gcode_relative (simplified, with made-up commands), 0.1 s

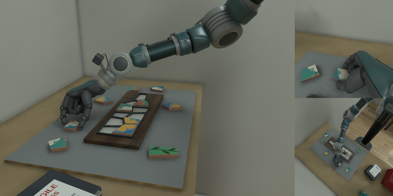R 655 -65 30, 4 55 -83, 100 -7 0, 28, tips 15 17 124, 15 76 126, 6 43 74, -10 40 66, -21 39 60. Base. Camera 276 502 354, 24 -90 -36, -97 -26 0

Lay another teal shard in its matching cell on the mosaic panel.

G91 G1 X0.0 Y0.2 Z-2.1 A0.0 B0.0 C0.0 S21.2
M100 (thumb) 0.0 1.2 0.0
M100 (index) 0.0 -1.0 0.0
